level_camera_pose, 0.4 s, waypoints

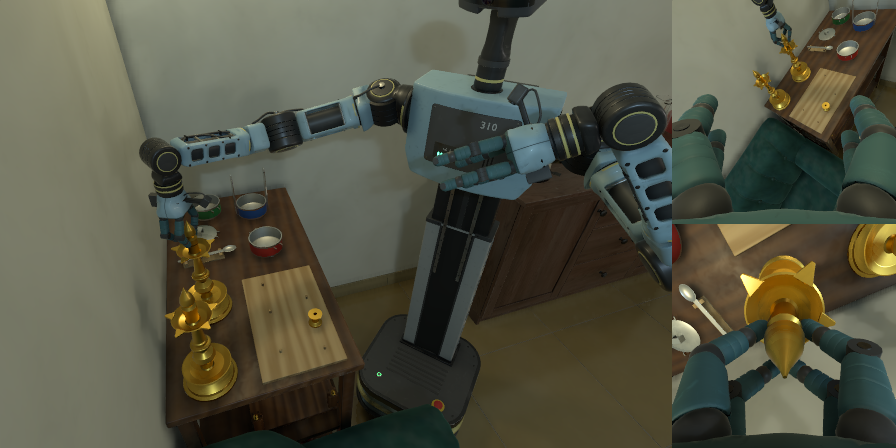R -366 608 742, 0 100 0, -9 0 -100, 23, tips 18 -19 131, 19 20 131, -19 6 127, -19 -6 127. L 195 296 531, -81 53 26, 51 42 75, 112, tips 19 66 131, 19 -66 131, -19 -66 131, -19 66 131. Base. Camera 867, 1 60 80, 100 -2 0
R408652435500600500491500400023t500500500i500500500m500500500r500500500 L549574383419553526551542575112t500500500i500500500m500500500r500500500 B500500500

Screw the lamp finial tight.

R411652439500600500409500459009t500515495i500477491m500492496r500508496 B501499500
